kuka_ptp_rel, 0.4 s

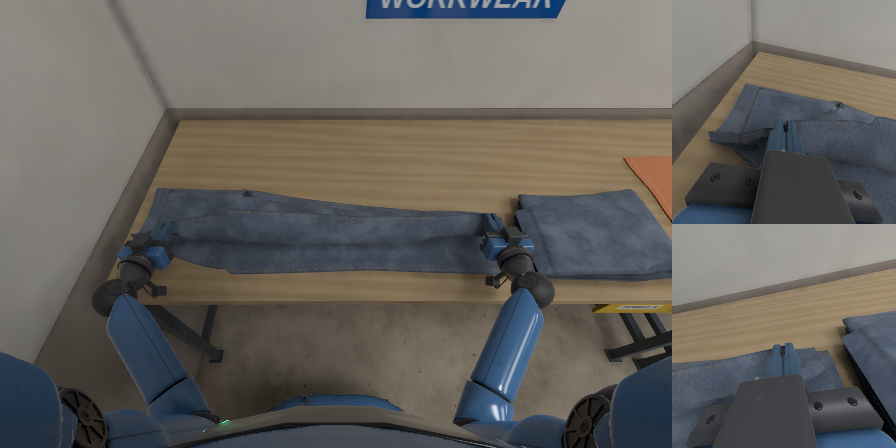R joints 33 -5 107 51 -42 -52, 566 -395 894, 97 -1 -26, -1 -100 0, 5. L joints 41 -3 105 54 -51 -56, 546 436 881, 95 0 -32, 0 -100 0, 5. Torso joints 620. Base. Head 0 55. Camera 103 0 1535, 57 0 -82, 0 -100 0

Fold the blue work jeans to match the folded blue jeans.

R: PTP_REL {A1 2.86, A2 -3.08, A3 1.52, A4 8.94, A5 0.43, A6 -7.82}
R: GRIP(0.0)
L: PTP_REL {A1 0.63, A2 -0.61, A3 -1.26, A4 10.43, A5 3.66, A6 -8.41}
L: GRIP(0.0)
